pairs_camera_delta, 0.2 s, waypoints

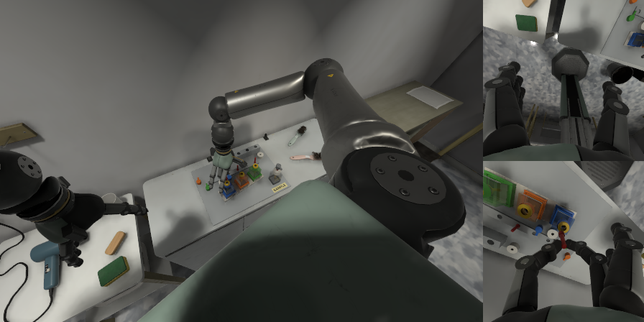R -70 56 735, -3 65 76, -42 68 -60, 1, tips 0 -10 144, 23 79 145, 0 9 146, -23 80 144. L -309 163 400, 0 60 80, 78 -50 38, 126, tips 0 76 145, 23 -74 147, 0 -74 147, -23 -74 147. Base. Head -39 53. Camera 799, 0 -60 -80

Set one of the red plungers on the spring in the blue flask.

R: position x=+4 y=+8 z=+0 rotation rx=-0.4 ry=+0.2 rz=-0.2 grip=-1 thumb thumb_x=+0 thumb_y=+25 thumb_z=-15 index index_x=+0 index_y=-1 index_z=+1 middle middle_x=+0 middle_y=-39 middle_z=-27 ring ring_x=+0 ring_y=-2 ring_z=+1 | L: position x=-1 y=-1 z=+1 rotation rx=+0.0 ry=+0.0 rz=+0.0 | base forward=+0 left=+0 turn_left=+0.0
